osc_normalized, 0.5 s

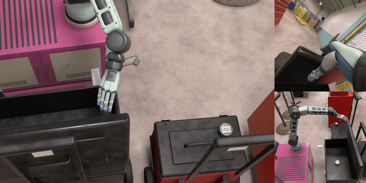R 312 -783 1063, -15 -42 -90, -35 -82 45, 81, tips 13 -11 103, 18 90 104, 3 90 105, -11 90 102, -24 88 86. Camera 234 -1351 2420, 12 40 -91, 98 -18 5

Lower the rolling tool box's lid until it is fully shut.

[0.128, -0.354, -0.196, 0.133, -0.011, 0.149, -1.00, 0.000, 0.000, 0.000, 0.000, 0.000, 0.000, 0.000, 0.000, 0.000, 0.000, 0.000, 0.000, 0.000, 0.000, 0.000]
